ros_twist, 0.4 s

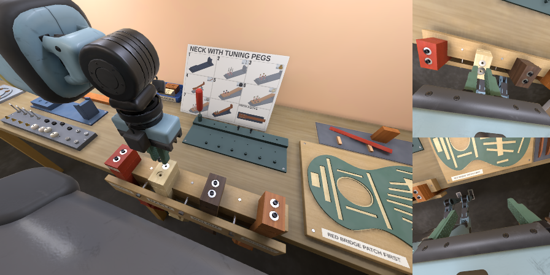R 291 -365 302, 0 0 -100, 0 -100 0, 110. L 340 197 157, 0 1 -100, 0 -100 -1, 16. Base. Head 20 48. Camera 188 27 448, 63 23 -74, 34 -94 0

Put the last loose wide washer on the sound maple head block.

right_twist: {linear: {x: 0.000, y: 0.000, z: 0.000}, angular: {x: 0.00, y: 0.00, z: 0.00}}
right_gripper: {position: 0.110}
left_twist: {linear: {x: -0.044, y: -0.003, z: -0.022}, angular: {x: 0.00, y: 0.00, z: 0.00}}
left_gripper: {position: 0.000}
cmd_vel: {linear: {x: 0.000, y: 0.000}, angular: {z: 0.000}}
head: {pan: 0.00, tilt: 0.00}
